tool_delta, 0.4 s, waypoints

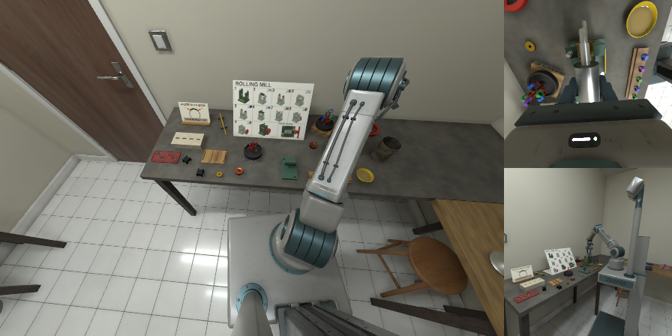R 490 584 589, 1 100 0, -9 0 -100, 42. Base. Camera 1565, 0 85 53, 100 0 0

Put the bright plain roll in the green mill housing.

R499501534500500500490 B500500500
